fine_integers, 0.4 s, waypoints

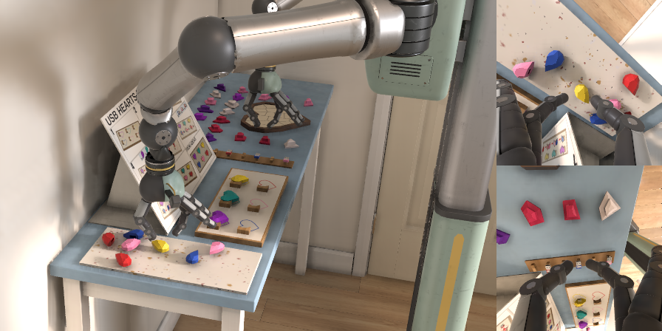R 401 -330 892, -6 14 -99, -100 1 7, 18, tips 0 -19 144, 23 102 129, 0 18 146, -23 102 129. L 497 249 860, -4 -3 -100, 84 55 -5, 34, tips 0 27 145, 23 -101 131, 0 -25 147, -23 -102 129. Base. Camera 77 1500 1669, 17 -88 -44, -97 -22 5
40102,-32976,89217,-21645,21884,2272,1831,0,-1851,14434,2303,10235,12930,0,1750,14633,-2303,10242,12918,49714,24898,85974,-14832,-27391,666,3363,0,2680,14491,2303,-10057,13102,0,-2453,14688,-2303,-10241,12915,0,0,0

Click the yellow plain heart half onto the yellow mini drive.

40111,-32996,89219,-21640,21879,2278,1873,0,-1830,14441,2303,10226,12958,0,1761,14628,-2303,10227,12941,49925,25260,85698,-14823,-27408,607,3373,0,2690,14484,2303,-10387,12776,0,-2465,14682,-2303,-10216,12889,1,2,0
